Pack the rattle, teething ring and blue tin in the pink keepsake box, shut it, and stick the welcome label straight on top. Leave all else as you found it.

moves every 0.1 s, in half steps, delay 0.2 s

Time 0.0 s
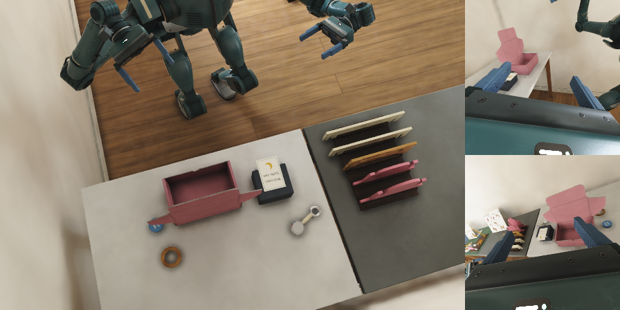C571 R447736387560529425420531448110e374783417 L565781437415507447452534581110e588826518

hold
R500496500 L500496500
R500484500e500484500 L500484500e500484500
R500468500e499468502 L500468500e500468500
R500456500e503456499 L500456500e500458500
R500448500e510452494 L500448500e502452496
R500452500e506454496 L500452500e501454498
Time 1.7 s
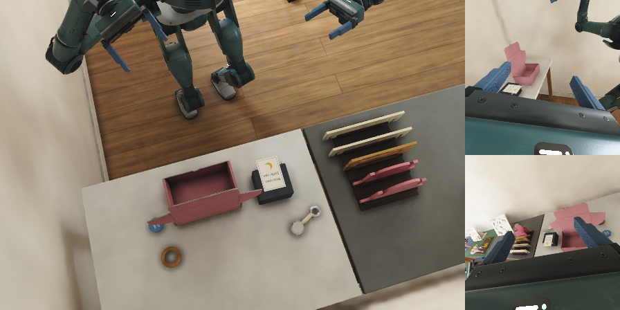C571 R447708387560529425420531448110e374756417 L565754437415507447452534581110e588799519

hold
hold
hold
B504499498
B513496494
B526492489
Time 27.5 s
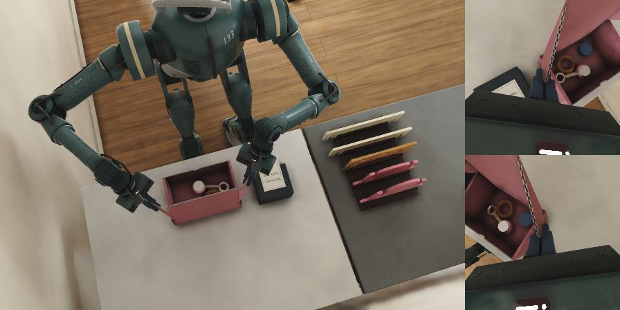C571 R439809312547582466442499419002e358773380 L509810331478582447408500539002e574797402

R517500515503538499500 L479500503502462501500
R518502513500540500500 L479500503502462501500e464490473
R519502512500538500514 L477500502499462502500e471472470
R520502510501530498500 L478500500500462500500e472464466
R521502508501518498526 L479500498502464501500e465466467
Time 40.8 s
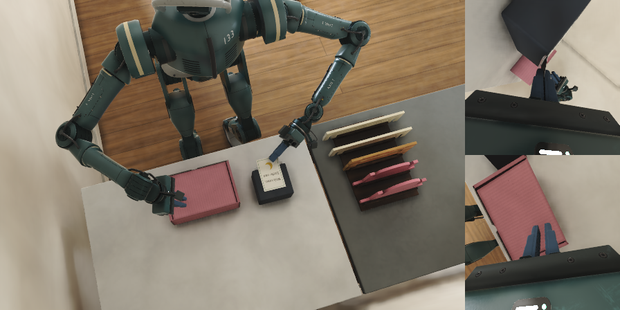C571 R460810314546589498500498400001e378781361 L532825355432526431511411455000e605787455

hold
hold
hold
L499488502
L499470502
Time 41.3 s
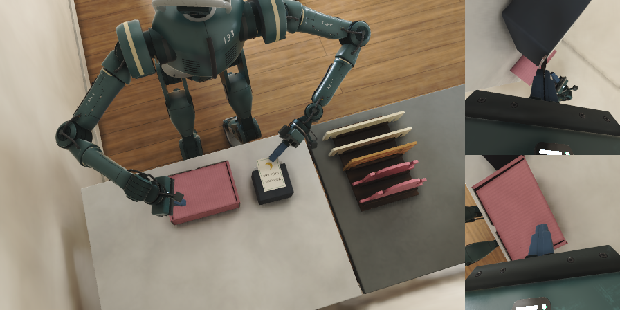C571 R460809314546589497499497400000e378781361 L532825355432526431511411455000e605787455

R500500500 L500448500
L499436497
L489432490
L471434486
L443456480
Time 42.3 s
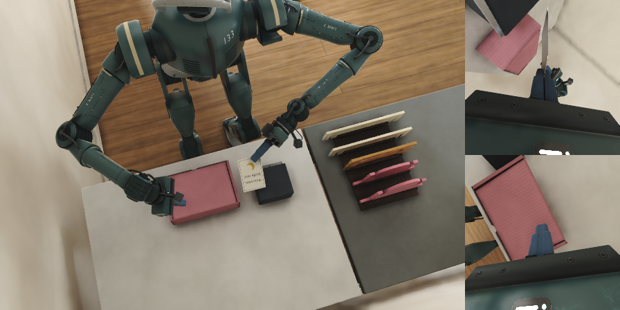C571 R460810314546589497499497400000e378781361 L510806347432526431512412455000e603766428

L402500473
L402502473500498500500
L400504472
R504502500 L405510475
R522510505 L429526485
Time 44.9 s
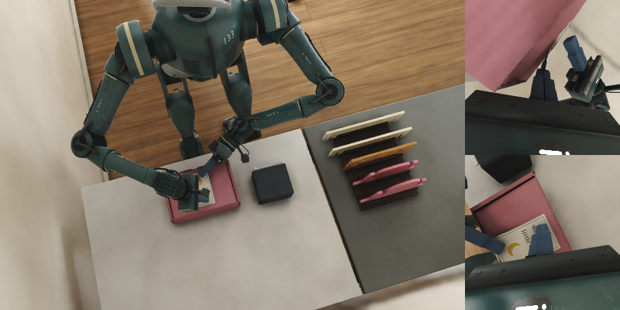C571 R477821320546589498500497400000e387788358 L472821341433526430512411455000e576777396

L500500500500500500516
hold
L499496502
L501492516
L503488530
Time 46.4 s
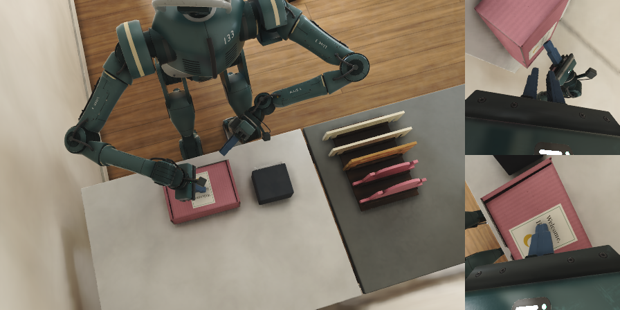C571 R474822329546589497500497400000e382788361 L491812357433526430512411455016e595769413

R498498508 L500500500
R496488516
R492488534
R486496549
R489510539
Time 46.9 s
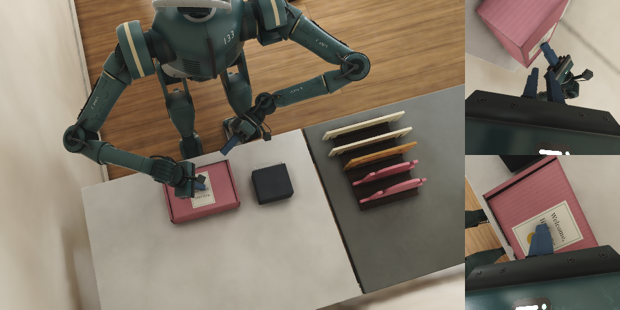C571 R474822331546589497500497400000e380787362 L491812357433526430512411455016e595769413

R495518520
R499516506
R499510502
hold
hold
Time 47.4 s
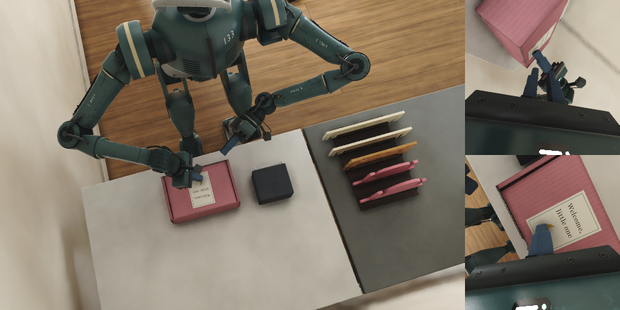C571 R472823338546589497500497400000e376787365 L491812357433526430512411455016e595769413

hold
hold
L499502497
hold
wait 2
R488478505502500501540 L512484504500500500540
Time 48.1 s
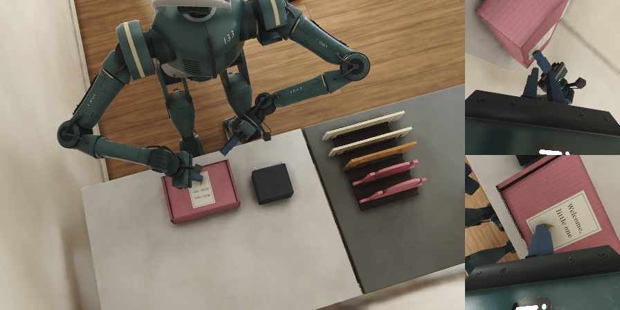C571 R472823338547588497500496400000e376787365 L491812357433526430512411455016e595770413

R476446508502500501540 L526468506500500500540
R453424512500500500540 L531458509500500500540
R433430518499500502540 L531460509500500500532
R423436519500500500540 L529462508
R428440519502500501535 L528464507
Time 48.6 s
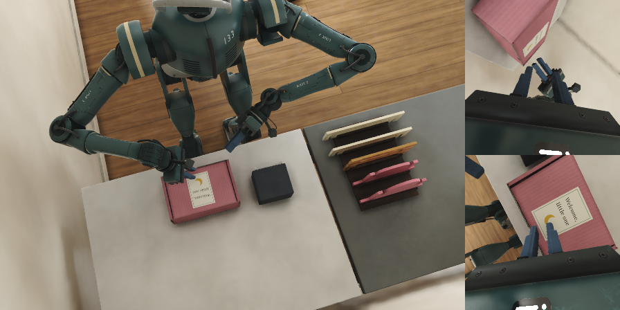C571 R462810341546589497500497400025e369780369 L497804359433526430512411455045e600763420

R455462513 L516476504
R485486504 L506492501
hold
R501502498
hold
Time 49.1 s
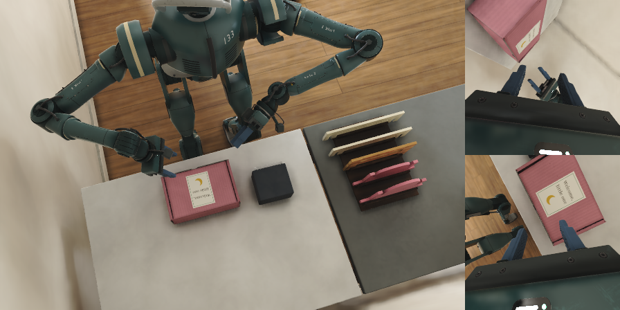C571 R452802343546589497500497400060e361773376 L500799360433526430512412455059e602759425

hold
hold
hold
R500502500
hold
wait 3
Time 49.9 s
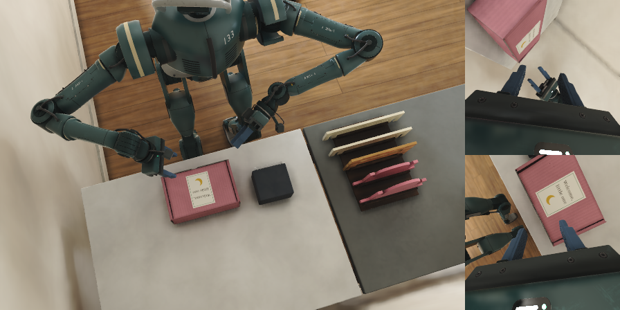C571 R452802343546589497500497400060e361773376 L500799360433526430512411455059e602759425

hold
hold
hold
hold
hold
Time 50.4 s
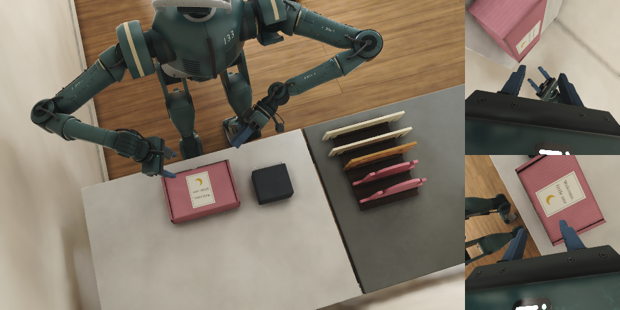C571 R452802343546589497500497400060e361773376 L500799360433526430512411455059e602759425

hold
hold
hold
hold
hold
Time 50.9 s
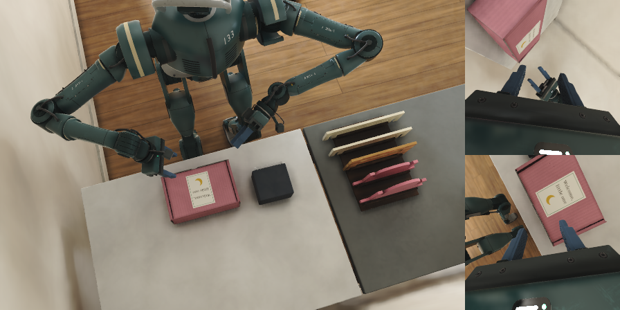C571 R452802343546589497500497400060e361773376 L500799360433526430512411455059e602759425

done
